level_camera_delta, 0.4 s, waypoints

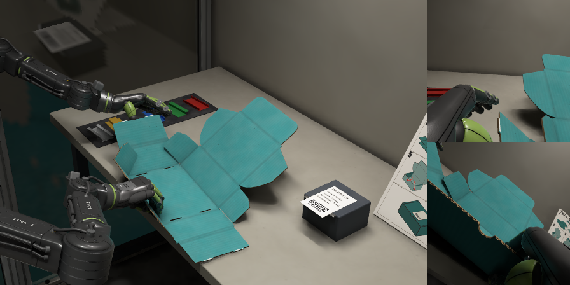R -152 939 1283, 39 87 29, 70 -49 51, 0, tips 15 40 124, 21 53 124, 4 52 126, -13 50 120, -27 51 109. L -166 878 1610, 68 63 -37, -65 30 -70, 96, tips 15 10 124, 21 -104 125, 4 -104 126, -13 -105 122, -28 -100 105. Base. Camera 960, 0 50 86, 100 -1 0

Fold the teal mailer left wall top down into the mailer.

R500500500500501500501t497527487i499487494m501494496r501497499l500500500 L520472464500518507500t500504499i500498499m500497500r500498500l500496497 B500500500
